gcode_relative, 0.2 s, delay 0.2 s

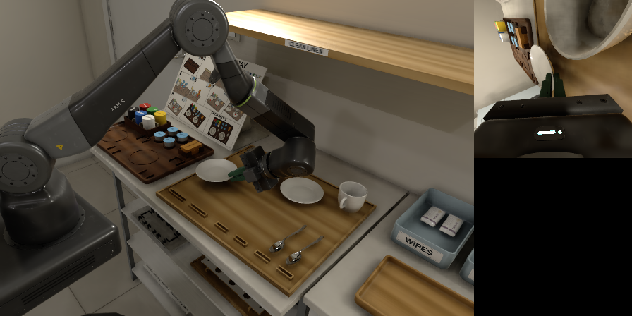R 499 -189 909, -8 81 -58, 5 -57 -82, 4. Base. Camera -119 -700 1459, 66 54 -52, 65 -76 4

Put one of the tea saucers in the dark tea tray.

G91 G1 X0.4 Y0.0 Z-0.2 A0.3 B0.0 C0.0 S0.0
